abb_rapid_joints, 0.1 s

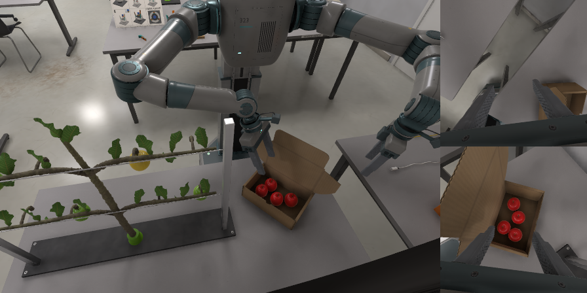R joints 86 35 -99 116 -110 59 36, 577 -40 211, 22 35 -91, 78 -63 -5, 80. L joints 87 48 -92 89 94 -84 -90, 645 315 226, -6 -8 -99, 75 -66 1, 80. Torso joints 780. Camera 1071 -288 887, -66 10 -75, 14 99 1
T_ROB_R: MoveAbsJ [85.9,34.6,-99.1,116.3,-110.3,59.2,36.3], vmax, fine, tool0;
T_ROB_R: g_MoveTo 79.5;
T_ROB_L: MoveAbsJ [86.7,47.7,-92.4,89.1,93.6,-84.3,-90.2], vmax, fine, tool0;
T_ROB_L: g_MoveTo 80.0;
Set_torso [780.4];

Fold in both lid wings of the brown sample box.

T_ROB_R: MoveAbsJ [91.1,35.3,-98.2,128.6,-107.1,69.7,54.0], vmax, fine, tool0;
T_ROB_L: MoveAbsJ [87.7,44.3,-91.2,85.1,96.9,-86.1,-87.5], vmax, fine, tool0;
Set_torso [778.3];
